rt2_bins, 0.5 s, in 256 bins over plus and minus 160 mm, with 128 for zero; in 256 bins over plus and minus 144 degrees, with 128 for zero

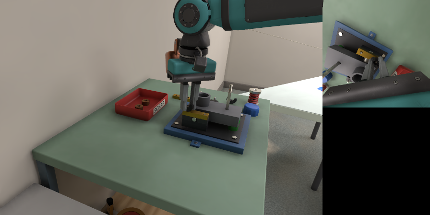R 761 126 932, 0 0 -100, 55 83 0, 15. Camera 467 611 1190, 56 -71 -43, -77 -63 4

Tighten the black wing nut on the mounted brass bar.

0 128 128 127 128 128 127 239
